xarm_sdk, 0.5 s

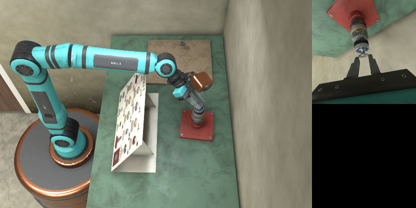R 759 -77 189, 63 -34 -69, 48 88 0, 27. Base. Camera 653 -892 1399, -5 55 -83, 100 4 -4
arm.set_servo_cartesian([758.6, -77.0, 189.3, 179.7, 46.1, 151.3])
arm.set_gripper_position(207)
base.move(0.0, 0.0, 0.0)

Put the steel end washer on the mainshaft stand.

arm.set_servo_cartesian([758.8, -77.0, 176.4, 179.8, 46.1, 151.4])
arm.set_gripper_position(2)
base.move(-0.1, 0.0, 0.0)
